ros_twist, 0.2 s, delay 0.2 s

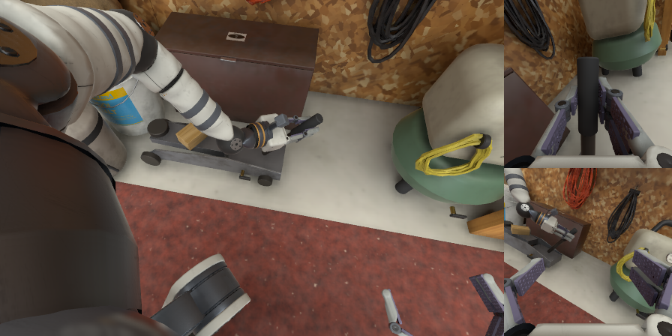R 454 -84 355, 45 89 -7, 85 -40 34, 120. L 565 315 250, 95 -16 -27, -24 -92 -31, 26. Camera 210 54 768, 26 40 -88, 83 -55 0

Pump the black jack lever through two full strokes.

right_twist: {linear: {x: 0.000, y: 0.000, z: 0.000}, angular: {x: 0.00, y: 0.00, z: 0.00}}
right_gripper: {position: 0.120}
left_twist: {linear: {x: 0.073, y: -0.076, z: -0.103}, angular: {x: 0.52, y: 0.53, z: 0.03}}
left_gripper: {position: 0.000}
